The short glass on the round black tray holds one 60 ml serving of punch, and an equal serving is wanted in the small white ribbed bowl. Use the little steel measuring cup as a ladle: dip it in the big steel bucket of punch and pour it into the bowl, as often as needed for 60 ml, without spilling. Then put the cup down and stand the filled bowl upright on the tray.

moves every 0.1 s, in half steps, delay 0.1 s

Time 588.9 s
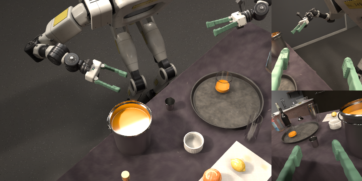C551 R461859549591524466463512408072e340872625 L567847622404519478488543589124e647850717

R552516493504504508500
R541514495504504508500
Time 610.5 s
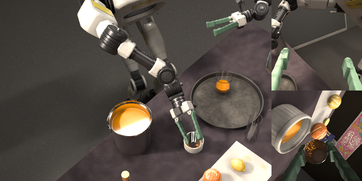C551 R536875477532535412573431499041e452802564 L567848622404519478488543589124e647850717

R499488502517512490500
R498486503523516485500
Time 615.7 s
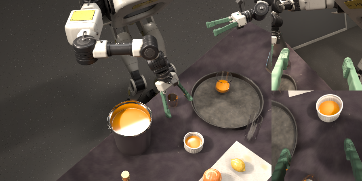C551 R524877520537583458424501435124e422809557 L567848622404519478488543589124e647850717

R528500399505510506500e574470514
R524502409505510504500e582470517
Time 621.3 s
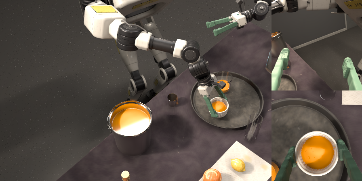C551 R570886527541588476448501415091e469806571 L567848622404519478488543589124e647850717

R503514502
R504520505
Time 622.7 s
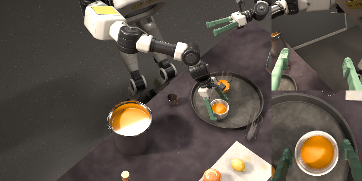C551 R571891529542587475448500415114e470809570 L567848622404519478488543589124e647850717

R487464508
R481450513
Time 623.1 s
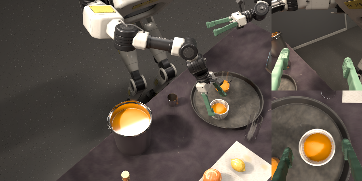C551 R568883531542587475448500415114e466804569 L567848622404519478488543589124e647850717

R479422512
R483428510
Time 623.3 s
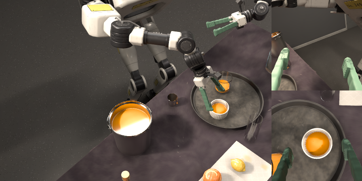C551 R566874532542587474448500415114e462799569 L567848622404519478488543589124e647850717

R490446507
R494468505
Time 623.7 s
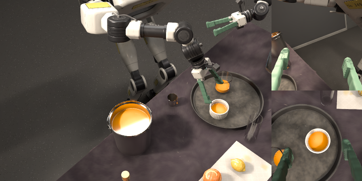C551 R563864534542587475448500415114e460792571 L567848622404519478488543589124e647850717

hold
hold
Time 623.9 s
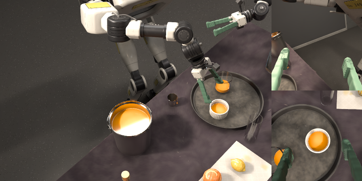C551 R563864534542587475448500415114e460792571 L567848622404519478488543589124e647850717

hold
hold
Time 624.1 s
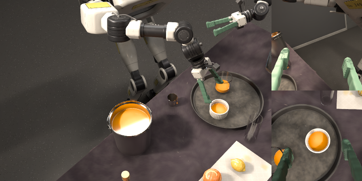C551 R563864534542587475448500415114e460792571 L567848622404519478488543589124e647850717

hold
hold
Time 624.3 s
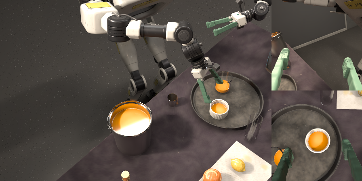C551 R563864534542587475448500415114e460792571 L567848622404519478488543589124e647850717

hold
hold
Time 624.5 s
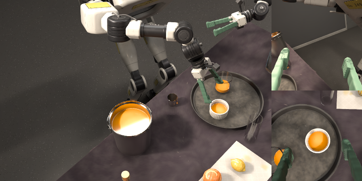C551 R563864534542587475448500415114e460792571 L567848622404519478488543589124e647850717

hold
hold
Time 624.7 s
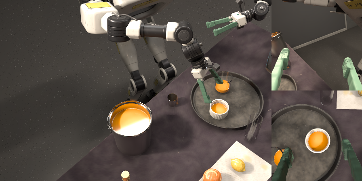C551 R563864534542587475448500415114e460792571 L567848622404519478488543589124e647850717

hold
hold
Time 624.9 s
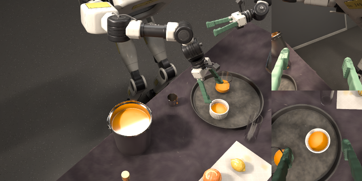C551 R563864534542587475448500415114e460792571 L567848622404519478488543589124e647850717

hold
hold
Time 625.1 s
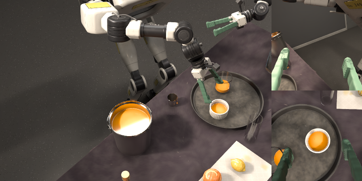C551 R563864534542587475448500415114e460792571 L567848622404519478488543589124e647850717

done
